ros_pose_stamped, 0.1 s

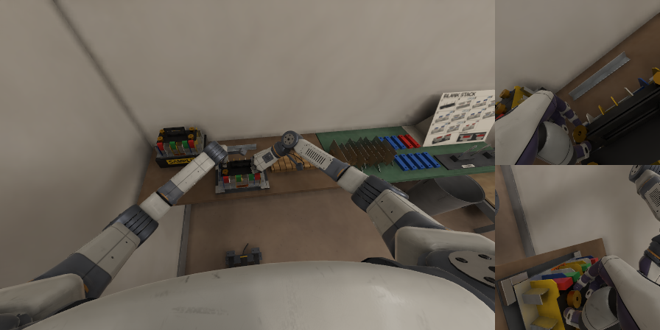R 570 -111 103, 37 22 -90, -49 87 1, 16, tips 15 25 124, 15 69 126, 7 43 73, -10 40 64, -21 40 57. L 628 43 104, 2 -1 -100, -100 1 -2, 13, tips 16 -27 124, 16 -67 125, 7 -44 69, -10 -40 61, -21 -39 55. Base. Head -7 53. Camera 122 -9 745, 59 -7 -80, -12 -99 0
right_pose: {position: {x: 0.5700, y: -0.1109, z: 0.1028}, orientation: {x: -0.244, y: 0.944, z: 0.063, w: 0.214}}
right_gripper: {position: 0.0157}
right_thumb: {thumb_x: 0.0150, thumb_y: 0.0255, thumb_z: 0.1245}
right_index: {index_x: 0.0154, index_y: 0.0690, index_z: 0.1261}
right_middle: {middle_x: 0.0066, middle_y: 0.0433, middle_z: 0.0731}
right_ring: {ring_x: -0.0101, ring_y: 0.0404, ring_z: 0.0644}
right_little: {little_x: -0.0215, little_y: 0.0395, little_z: 0.0573}
left_pose: {position: {x: 0.6282, y: 0.0430, z: 0.1041}, orientation: {x: -0.705, y: 0.710, z: -0.012, w: 0.005}}
left_gripper: {position: 0.0132}
left_thumb: {thumb_x: 0.0163, thumb_y: -0.0270, thumb_z: 0.1239}
left_index: {index_x: 0.0155, index_y: -0.0669, index_z: 0.1254}
left_middle: {middle_x: 0.0065, middle_y: -0.0435, middle_z: 0.0693}
left_ring: {ring_x: -0.0096, ring_y: -0.0395, ring_z: 0.0614}
left_little: {little_x: -0.0213, little_y: -0.0393, little_z: 0.0554}
base: {forward: 0.0000, left: 0.0000, turn_left: 0.000}
head: {pan: -0.119, tilt: 0.930}

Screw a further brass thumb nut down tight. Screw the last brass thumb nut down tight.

right_pose: {position: {x: 0.5708, y: -0.1097, z: 0.1031}, orientation: {x: -0.361, y: 0.906, z: 0.093, w: 0.201}}
right_gripper: {position: 0.0078}
right_thumb: {thumb_x: 0.0150, thumb_y: 0.0298, thumb_z: 0.1245}
right_index: {index_x: 0.0154, index_y: 0.0620, index_z: 0.1250}
right_middle: {middle_x: 0.0058, middle_y: 0.0433, middle_z: 0.0741}
right_ring: {ring_x: -0.0104, ring_y: 0.0400, ring_z: 0.0665}
right_little: {little_x: -0.0206, little_y: 0.0388, little_z: 0.0593}
left_pose: {position: {x: 0.6281, y: 0.0423, z: 0.1031}, orientation: {x: -0.786, y: 0.618, z: -0.009, w: 0.010}}
left_gripper: {position: 0.0000}
left_thumb: {thumb_x: 0.0147, thumb_y: -0.0304, thumb_z: 0.1239}
left_index: {index_x: 0.0155, index_y: -0.0619, index_z: 0.1254}
left_middle: {middle_x: 0.0057, middle_y: -0.0438, middle_z: 0.0740}
left_ring: {ring_x: -0.0104, ring_y: -0.0397, ring_z: 0.0661}
left_little: {little_x: -0.0213, little_y: -0.0387, little_z: 0.0601}
base: {forward: -0.0001, left: 0.0000, turn_left: 0.000}
